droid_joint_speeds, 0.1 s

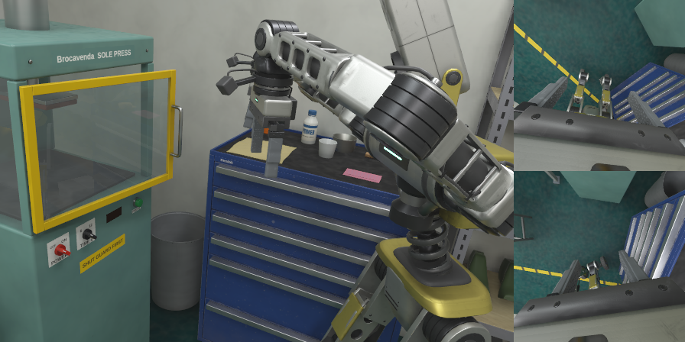R joints 123 81 -89 120 -76 109 -125, 341 -351 1136, 18 -2 -98, -23 -97 -2, 70. L joints 122 20 -92 91 -59 98 -107, 393 34 1170, 0 -2 -100, 0 -100 2, 110. Torso joints 420. Camera 590 762 1436, -23 -90 -36, -97 21 10

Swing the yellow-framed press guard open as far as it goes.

[-0.21, 0.05, -0.03, -0.65, -0.51, -0.18, -0.56, 0.44, -0.01, 0.18, 0.03, 0.18, 0.01, -0.04, 0.02, 0.00, 0.000]
